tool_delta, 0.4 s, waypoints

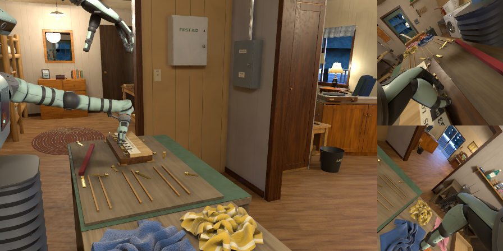R -194 -15 751, 0 100 0, 92 0 40, 81, tips 13 -10 103, 18 89 104, 3 90 105. L -351 443 1487, -23 97 -9, -37 0 93, 13, tips 13 -21 105, 13 -56 106, 6 -37 57. Base. Camera 506, 0 23 97, 100 -1 0

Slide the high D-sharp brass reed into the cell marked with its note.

R501500500 L537435480493485542501t500500499i500498500m499500503 B500500500
